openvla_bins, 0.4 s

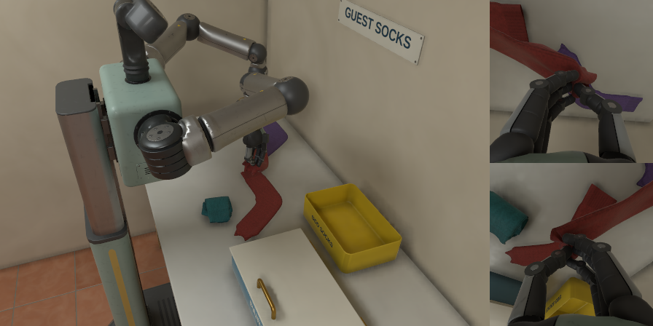R 34 -8 1510, 1 81 59, 55 -50 67, 0, tips 0 -7 145, 23 -4 144, 0 9 149, -23 -4 144. L 52 -163 1725, 0 81 58, -37 -54 76, 0, tips 0 12 145, 23 2 145, 0 -5 147, -23 2 145. Base. Camera 1017, -1 -81 -58

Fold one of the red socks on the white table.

127 127 128 128 128 128 0 128 128 128 128 128 128 128 128 128 128 128 128 127 128 129 128 128 128 0 128 128 128 128 128 128 128 128 128 128 128 128 127 129 128
